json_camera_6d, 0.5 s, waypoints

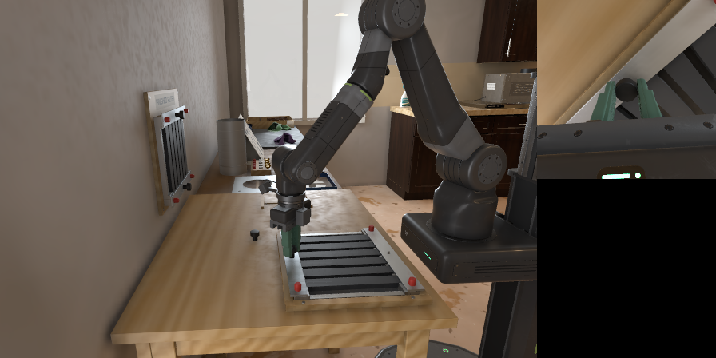R 58 175 848, 3 96 29, 62 -24 75, 26. Base. Camera 464, -3 -96 -29
{"arm": {"position": [0.058, 0.175, 0.848], "rotation": [-0.783, -0.155, 0.602, 0.621, -0.243, 0.745], "gripper": 0.026}, "base": [0.000, 0.000, 0.000]}

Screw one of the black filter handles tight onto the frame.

{"arm": {"position": [0.058, 0.175, 0.848], "rotation": [0.197, -0.287, 0.937, 0.980, 0.029, -0.197], "gripper": 0.000}, "base": [0.000, 0.000, 0.000]}
